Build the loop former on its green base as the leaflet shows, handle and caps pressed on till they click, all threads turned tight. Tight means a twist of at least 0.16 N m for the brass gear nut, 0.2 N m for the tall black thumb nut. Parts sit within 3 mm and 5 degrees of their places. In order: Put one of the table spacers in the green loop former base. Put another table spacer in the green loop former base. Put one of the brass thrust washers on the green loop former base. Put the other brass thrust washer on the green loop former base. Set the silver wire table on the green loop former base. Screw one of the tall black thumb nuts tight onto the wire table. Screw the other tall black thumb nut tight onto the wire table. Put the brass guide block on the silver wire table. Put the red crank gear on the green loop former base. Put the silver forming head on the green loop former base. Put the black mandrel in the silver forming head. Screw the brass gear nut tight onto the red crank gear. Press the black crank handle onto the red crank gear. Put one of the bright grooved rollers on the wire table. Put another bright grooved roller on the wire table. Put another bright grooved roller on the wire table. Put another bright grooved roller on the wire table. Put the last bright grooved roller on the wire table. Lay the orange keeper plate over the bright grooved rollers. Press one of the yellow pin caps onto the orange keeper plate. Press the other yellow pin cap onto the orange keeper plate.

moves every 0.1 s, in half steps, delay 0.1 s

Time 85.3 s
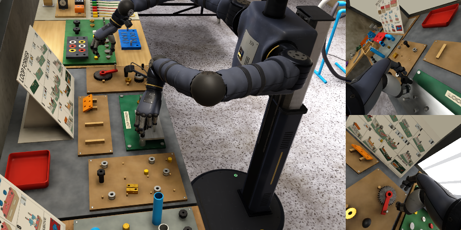C537 R437694614500600500407500463041t515518624i524575625m506575625r490540566l479539560e523632670 L489701498499600500517500599030t515476625i523431626m506431625r490459566l479461560e532629457

L499498502501462498500
L500498500500490500500
hold
hold
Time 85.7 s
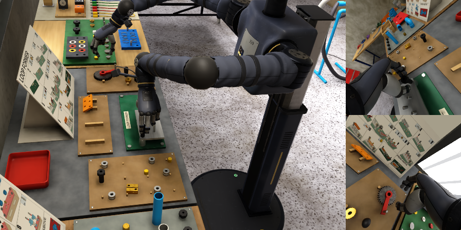C537 R437694614500600500407500463041t515518624i524575625m506575625r490540566l479539560e523632670 L488700498500600500480500598030t515476625i523431626m506431625r490459566l479461560e528623465

Lt500498500i500502500
L500500500500504500500t500494500i500506500m500504501
L500500500500506500500
L501500498500508500500t500494500i500506500m500505500
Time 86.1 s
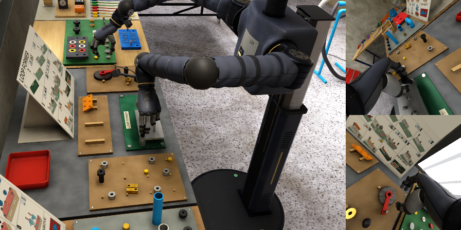C537 R437694614500600500407500463041t515518624i524575625m506575625r490540566l479539560e523632670 L488700498500600500481500598026t515474625i523433626m506432625r490459566l479461560e528623465

L502500501500510500500t500497500i500502500
L502500501500528500500t500490497i500506498m500504498r500500499l500500499
L500500500500550500500t501482494i499509497m499507497r500500497l501500497e512480483
L500500500500576500500t501481493i498511496m499509496
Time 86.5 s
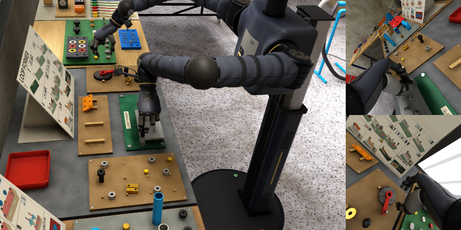C537 R437694614500600500407500463041t515518624i524575625m506575625r490540566l479539560e523632670 L489701498500600500492500600019t516470625i524436626m506436625r490460566l478461560e529623464

L501500498500598500500t501481494i498511497r500500497l501499497e533468453
L501500498500608500500t502480493i498512496m500510496r500500497l501499497
L501498498501610498500t502476491i498514495m500511496e553478433
L500500500501612498500t502474490i498515495m500512496r500500497l500500498e564478427
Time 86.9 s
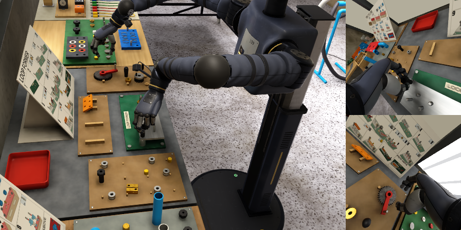C537 R437694614500600500407500463041t515518624i524575625m506575625r490540566l479539560e523632670 L489701498500600500555500583017t515469624i523437626m506437625r490460562l479460556e535617455

L500500500502612501500l500500498
L500500500502610501500i498514495m500511495r500499497l500500498e575516421
L500500500500608500500t503476491i498513496m500510496l500499498
L500500500500594500500t503478492i498512496m500509496r500499498
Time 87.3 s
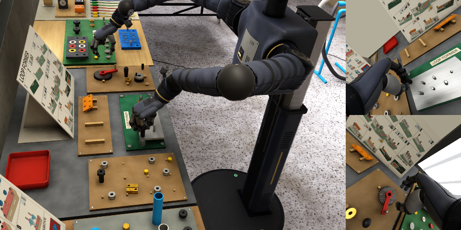C537 R437693614500600500407500463041t515518624i524575625m506575625r490540566l479539560e523632670 L489701498501600500599499517016t515469624i524438625m506437625r490459559l479460553e549616439

L502500501502580501500t503480493i498511496l500499499e530476487
L502502501503570499500t502482494i498510497m500508497r499499499l500499499
L502500501501560498500m500508497
L500500500500548500500e494478513
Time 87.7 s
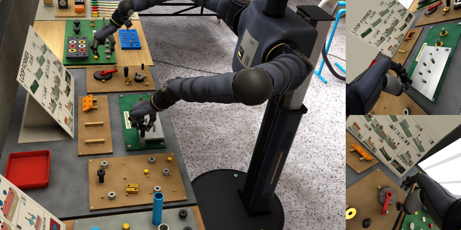C537 R437694614500600500407500463041t515518624i524575625m506575625r490540566l479539560e523632670 L489701498501600500590499456016t515469624i524438626m506437625r490458557l478459552e556611435

L499500502499542502500r500499499e502520490
L499500502502540501500t502484495i498509497m500507497
L500500500500540500500t502482494i498509497
L500500500500546500500t502484495m500506498
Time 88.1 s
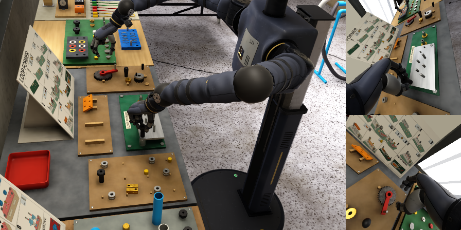C537 R437693614500600500407500463041t515518624i524575625m506575625r490540566l479539560e523631670 L488701498500600500571500430017t515470624i524438626m506437625r490457556l478458551e556613434

L501500503500560500500t501486496i499508497m500505498
L502500501500570500500t501484495
L502500501500580500500t501481494i499509497m499507497
L502500501500596500500e451542533
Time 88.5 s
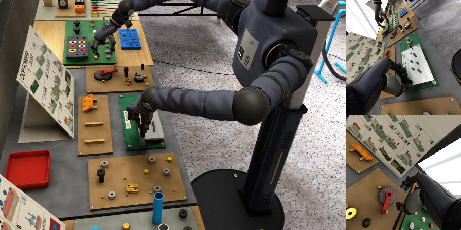C537 R437694614500600500407500463041t515518624i524575625m506575625r490540566l479539560e523632670 L488701498500600500537500407017t515470624i524438625m507437625r490457556l478458551e556627432

L501500503501608498500t502482494e431528555
L501500503501612498500t503479493i498511497m500508497
L501500503500612500500t503476491i498512496m500509496e426512575
L501500503499612502500t503475491i498513496
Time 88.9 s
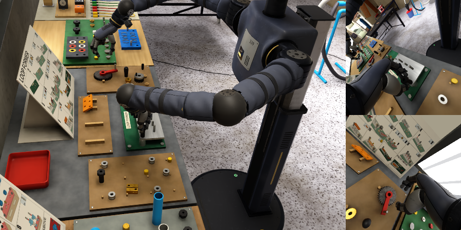C537 R436694614500600500407500463041t515518624i524575625m506575625r490540566l479539560e523632670 L488701498500600501464501407017t515470624i524438625m506438625r490457556l478458551e544634441

L502500501497612501500t502475491e439500582
L502500501498612499500t502476492m500508497
L502500501496612500500t502477492i498512496e459490570
L502500501497612501500t501478492i498511496m500507497
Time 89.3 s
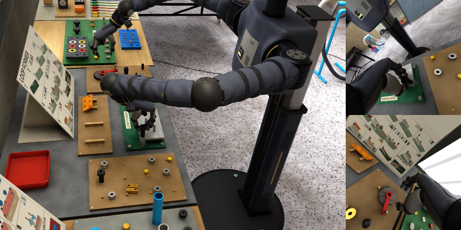C537 R436694614500600500407500463041t515518624i524575625m506575625r490540566l479539560e523632670 L488701498500600502408501462016t516470624i524439625m506438624r490457556l478458551e531635458

L502500501497596501500t501479493i498510496m500506498e480482541
L502500501496554500500t501480493m500505498
hold
Lt500480493i498510497
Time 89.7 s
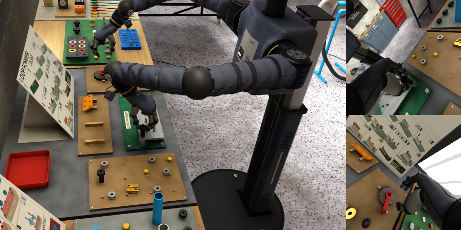C537 R436694614500600500407500463041t515518624i524575625m506575625r490540566l479539560e523632670 L488701498500600501403500524017t516470624i524438625m506438625r490457556l478458551e527632466

Lt500478492i498511496m500506497
L502498501499498502500t500486496i499507498m500504498
L502498501499492502500t500498500i500501500m500501500
L502500501499482502500t500501500i500499500m500499500
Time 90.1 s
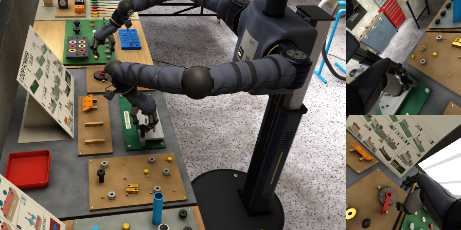C537 R436694614500600500407500463041t515518624i524575625m506575625r490540566l479539560e523632670 L488701498501600501403500524017t517470624i524438625m506438625r490457556l478458551e527632467

L502500501497464501500t500502500i500498500m500497500
L501500498497440501500t500503500i500496500m500496500
R500500500 L499500497499414502500t500503499i500495499m500495500r500501501l500501501e520508459
L500500496499396502500t499503500i500496500r500503503l500501504
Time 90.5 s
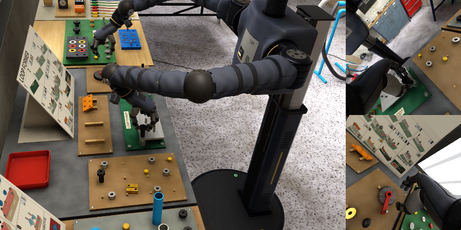C537 R437694614500600500407500463041t515518624i524575625m506575625r490540566l479539560e523632670 L489701498500600500400500491025t516474625i524434626m506435625r490457556l478458551e528634464

L500502496500390500500m500497501r500502506l500501503e543500429
L502502496500388500500t499500500r500501504l501501505
L501498498499388502500r500500503l501501504e564494416
L501498498499388502500r500500502l501501504
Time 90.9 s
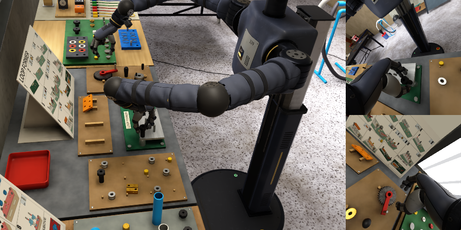C537 R436694614500600500407500463041t515518624i524575625m506575625r490540566l479539560e523632670 L488701498500600499446500416030t515476624i524431625m506431626r490460562l479460557e539635446

Re502498501 L501500498501388503500r500500502e575480426
L501500498501390503500r500500502
L500498500501398503500r500500502l500500501e564464451
L500498500501408503500r500500502
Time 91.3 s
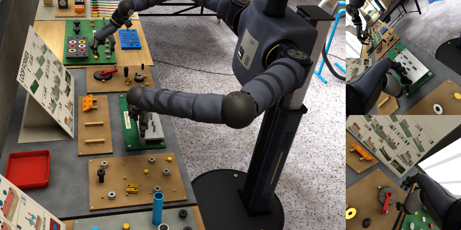C537 R437694614500600500407500463041t515518624i524575625m506575625r490540566l479539560e523631670 L489701498501600499512499401029t515476624i524431626m506431626r490460564l479461559e550631435

L500498500501426503500r500500502e527448488
L500498500502446501500
L500500500500458500500
L499500502500460500500e493436521
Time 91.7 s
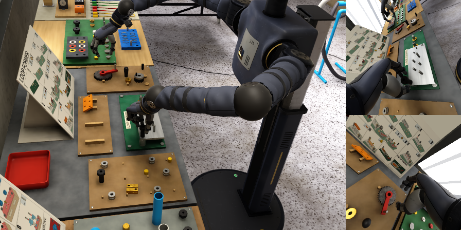C537 R437693614500600500407500463041t515518624i524575625m506575625r490540566l479539560e523631670 L488701498501600500558500419029t515476624i524431626m506431626r490460566l479461559e557622432

L500498500499460502500
L503498499499460502500e490440528
L504500502500460500500e499478508
L502500501501460498500e504516491
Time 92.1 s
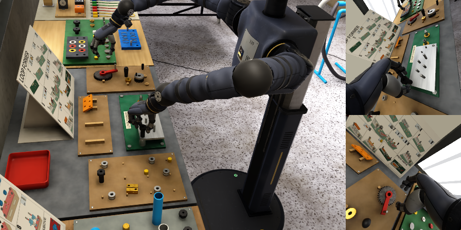C537 R437694614500600500407500463041t515518624i524575625m506575625r490540566l479539560e523632670 L489701498500600500579500439029t515476624i524431626m506431626r490460566l479461559e555608437

L498500499500460500500e506542481
L496500498500460500500e508552477
L498500499500458500500e503552484
L500500500500438500500e493562491
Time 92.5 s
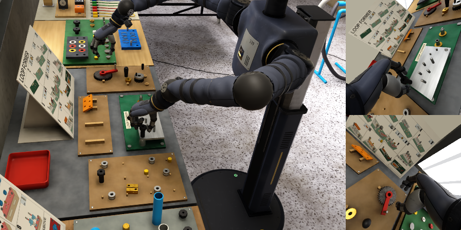C537 R437693614500600500407500463041t515518624i524575625m506575625r490540566l479539560e523631670 L489701498501600500593499464029t515476624i524431626m506431626r490460566l479461559e557615433

L500500500499412502500
L500500500499394502500
L499498502500388500500e427516558
L498500504500388500500
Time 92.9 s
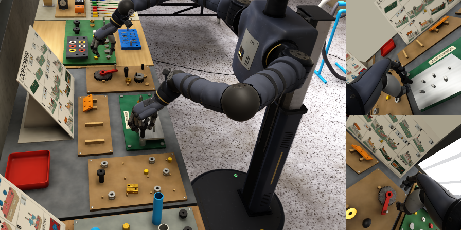C537 R437693614500600500407500463041t515518624i524575625m506575625r490540566l479539560e523631670 L489701498500600501596500528029t515476624i524431626m506431626r490460566l479461560e551625435

L499500502498388499500e425504579
L502500501498388499500e434502578
L502500501498388499500
L504502502499390497500e451502575
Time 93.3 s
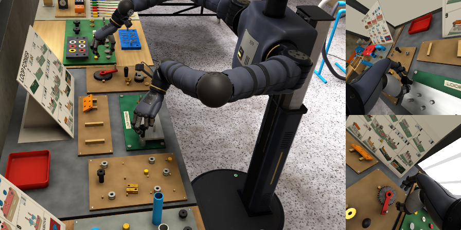C537 R437694614500600500407500463041t515518624i524575625m506575625r490540566l479539560e523632670 L488701498499600501544500590029t515476624i524431626m506431626r490460566l479461560e537627450

L502502501500392496500e458464578
L499498502499422497500e472460560
L499498502500464500500
hold
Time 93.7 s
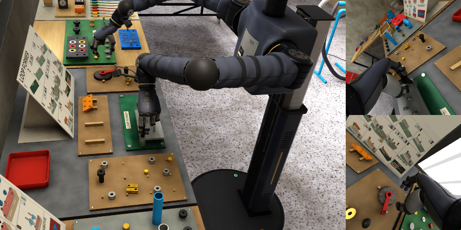C537 R436694614500600500407500463041t515518624i524575625m506575625r490540566l479539560e523631670 L488701498500600500481500598029t515476624i524431626m506431626r490460566l479461560e529624464

hold
hold
hold
L499498502500502500500t500495500i500506500m500506500
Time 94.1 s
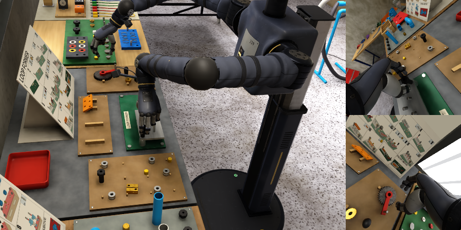C537 R437694614500600500407500463041t515518624i524575625m506575625r490540566l479539560e523631670 L488701498500600500480500598029t515476624i524431626m506431626r490460566l479461560e528624465

L500498500500506500500
L501500498500508500500t500495500i500506500m500506500
L503500499500510500500t500496500i499502500m500501499
L502500501500526500500t500494498i499504499m500504498
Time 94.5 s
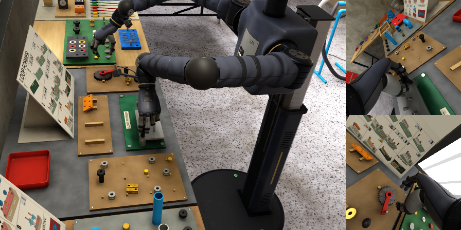C537 R437693614500600500407500463041t515518624i524575625m506575625r490540566l479539560e523631670 L488701498500600500485500599021t516472625i524436626m506436626r490460566l479461560e529623464

L499500502500550500500t501482494i498509497m500509496r500500498l500500498e511482485
L500500500500578500500t502472489i498515494m499514494r500500497l501500497
L500500500500598500500t502471488i498516494m499515493e532468455
L500500500500608500500t502470488i498516494m499515493r500500497l501499497
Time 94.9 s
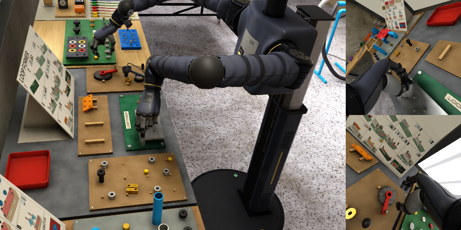C537 R437694614500600500407500463041t515518624i524575625m506575625r490540566l479539560e523632670 L489701498500600500528500596016t516469624i524438625m505438625r490460564l479461557e531620461

L500500500500610500500r500500497e553476433
L500500500500610500500t502471488l500500498
L500500500500612500500t501472489i497514495m501513495r500500497l500500498
L500500500500612500500t501474490i497513496m501512495l500500498e574512423
